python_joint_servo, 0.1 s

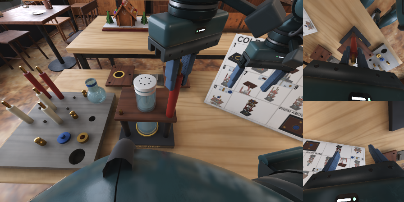R joints 100 84 -78 123 -76 107 -119, 327 -359 921, -1 1 -100, 34 94 1, 88. L joints 123 -3 -85 91 123 -92 116, 293 -104 1005, 1 1 -100, -33 94 1, 21. Torso joints 250. Base. Head -11 49. Camera 106 -15 1174, 64 -12 -76, -19 -98 0
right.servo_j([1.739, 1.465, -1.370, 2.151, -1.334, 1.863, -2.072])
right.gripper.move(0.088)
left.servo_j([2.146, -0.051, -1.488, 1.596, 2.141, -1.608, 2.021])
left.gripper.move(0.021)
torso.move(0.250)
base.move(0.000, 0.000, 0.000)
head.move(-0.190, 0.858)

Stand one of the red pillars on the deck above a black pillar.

left.gripper.move(0.036)
